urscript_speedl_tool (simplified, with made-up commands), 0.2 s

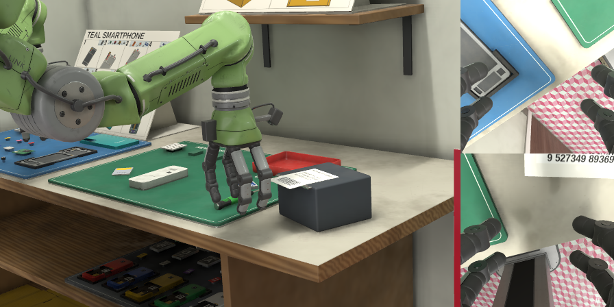R -13 367 1188, 0 100 0, 51 0 -86, 64, tips 18 -40 147, 18 40 147, -18 40 147, -18 -40 147. L -443 321 1644, -1 100 -1, 9 -1 -100, 93, tips 18 56 147, 18 -53 147, -18 -53 147, -18 53 147. Base. Camera 1245, -2 24 97, 100 7 0

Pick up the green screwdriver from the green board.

right: speedl(in_tool([0.000, 0.000, 0.000, 0.00, 0.00, 0.00]), a=5)
right: rq_move(125)
right: set_thumb([0.000, 0.000, 0.000])
right: set_index([0.000, 0.000, 0.000])
right: set_middle([0.000, 0.000, 0.000])
right: set_ring([0.000, 0.000, 0.000])
left: speedl(in_tool([0.213, 0.066, 0.021, 0.04, -0.01, 1.27]), a=5)
left: rq_move(98)
left: set_thumb([0.000, -0.025, 0.000])
left: set_index([0.000, 0.034, 0.000])
left: set_middle([0.000, 0.034, 0.000])
left: set_ring([0.000, -0.034, 0.000])
set_base([0.000, 0.000, 0.00])
